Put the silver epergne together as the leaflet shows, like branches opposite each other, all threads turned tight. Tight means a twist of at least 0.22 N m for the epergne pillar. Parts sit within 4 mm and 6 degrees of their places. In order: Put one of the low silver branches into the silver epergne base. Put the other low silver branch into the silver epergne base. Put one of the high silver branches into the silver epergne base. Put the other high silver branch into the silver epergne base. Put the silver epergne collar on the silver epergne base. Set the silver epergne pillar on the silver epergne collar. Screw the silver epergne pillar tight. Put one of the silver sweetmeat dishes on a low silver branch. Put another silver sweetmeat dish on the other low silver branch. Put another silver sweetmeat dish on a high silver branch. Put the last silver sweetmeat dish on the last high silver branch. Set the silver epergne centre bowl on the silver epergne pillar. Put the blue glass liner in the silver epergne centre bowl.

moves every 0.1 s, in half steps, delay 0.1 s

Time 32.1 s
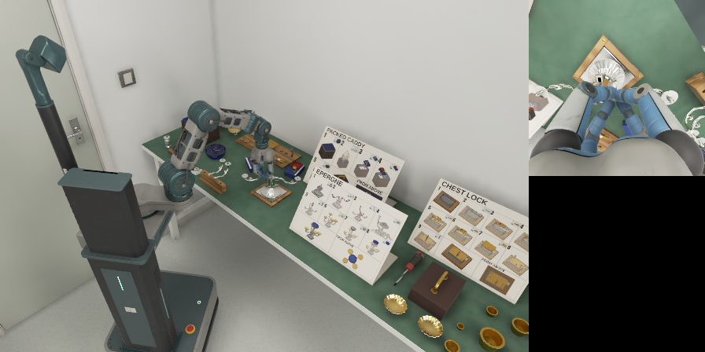C538 R502777597506600501432503573006t500488657i506500655m500512655r481500656e445679559

R498524501t499528480i466493471m497474483r544493461
R497522499t499528480i466492471m497474483r544493461
Rt499528480i466492471m497475483r544493460
R499512498t499528480i467492471m497475483r544493460
Rt499528480i467492471m497475483r544493460
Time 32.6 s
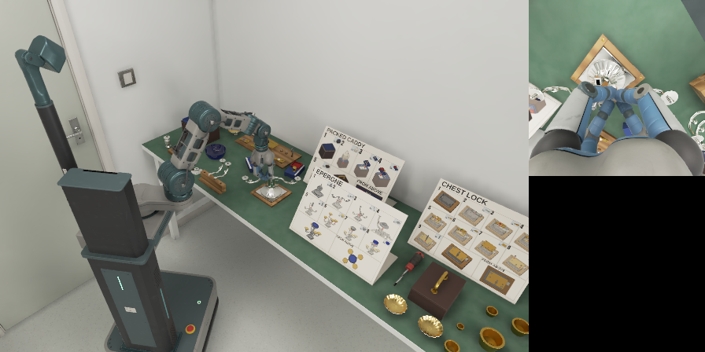C538 R502780597506600501431503573006t500487657i506500655m500512655r481500656e446680560

Rt499528480i467492471m497475484r544493461
R499510498t499528480i467492471m497475484r544493460
R499504498t499528480i467492471m497476484r544493460
R499500498t499528480i467492471m497476484r544493460
Rt499528480i467492471m496476484r544493460
Rt499528480i467492471m496476484r544493460
Rt499528480i467491471m496476485r544493460
Rt499528480i467491471m496476485r544492460
Rt499522486i473497480m497482489r537497472
Rt500508496i490497494m499494497r514497493
Rt500499500i501500500m500501500r499500500
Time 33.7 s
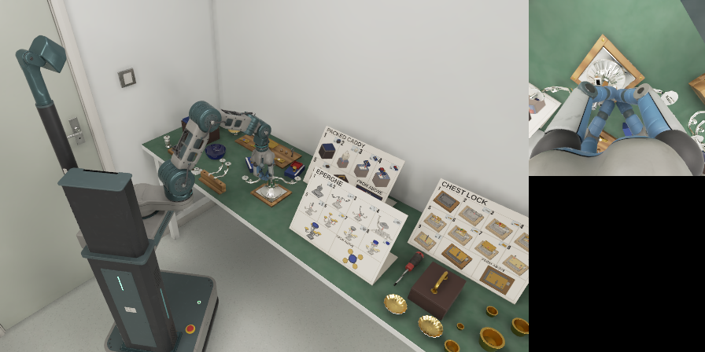C538 R502780597506600501431503573006t500487657i506500655m500512655r481500656e446680560

R499500498t500497500i503500500m500503500r497500500
Rt500496500i505500500m500505500r496500500
Rt500482499i525500501m500520501r482500500
Rt500479499i530500501m500525502r478500500
Rt500485500i524500502m500517502r476500501
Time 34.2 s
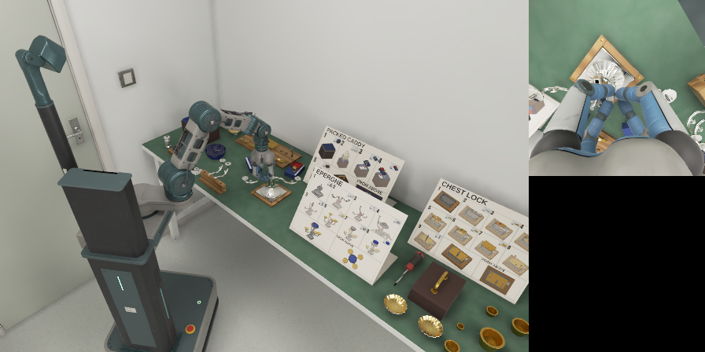C538 R501780597505600501431503573021t500479657i514500655m500519655r476500656e446680560

Rt500496500i508500501m500505501r482500500
Rt500501501r498500501
Rr509500501
Rt500501500r514500501
Rt500501500
